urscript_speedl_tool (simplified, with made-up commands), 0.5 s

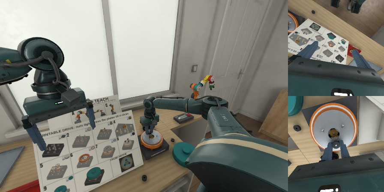R 34 483 529, 0 100 0, -88 0 -47, 24. L -210 218 234, 0 100 0, -74 0 -68, 110. Base. Camera 574, 0 40 91, 100 0 0

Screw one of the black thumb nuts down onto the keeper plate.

right: speedl(in_tool([-0.002, -0.001, -0.002, 0.00, 0.00, -0.37]), a=5)
right: rq_move(212)
left: speedl(in_tool([0.000, 0.000, 0.000, 0.00, 0.00, 0.00]), a=5)
left: rq_move(0)
set_base([0.000, 0.000, 0.000])
